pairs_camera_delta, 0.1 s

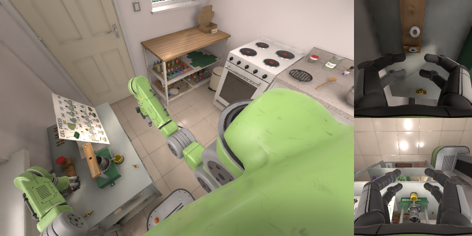R -167 8 760, 0 59 81, 61 64 -47, 49, tips 18 -33 147, 18 33 147, -18 33 147, -18 -33 147. L -593 401 704, -5 62 78, 81 -44 40, 34, tips 18 29 132, 18 -22 130, -18 -22 130, -18 21 130. Base. Camera 855, 0 -59 -81

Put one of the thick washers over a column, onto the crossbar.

R: position x=+0 y=+0 z=+0 grip=+1 thumb thumb_x=+0 thumb_y=+0 thumb_z=+0 index index_x=+0 index_y=+0 index_z=+0 middle middle_x=+0 middle_y=+0 middle_z=+0 ring ring_x=+0 ring_y=+0 ring_z=+0 | L: position x=-1 y=+0 z=+0 rotation rx=+0.1 ry=+0.3 rz=+0.0 grip=-7 thumb thumb_x=+0 thumb_y=-6 thumb_z=-3 index index_x=+0 index_y=+4 index_z=-2 middle middle_x=+0 middle_y=+4 middle_z=-2 ring ring_x=+0 ring_y=-4 ring_z=-2 | base forward=+0 left=+0 turn_left=+0.0
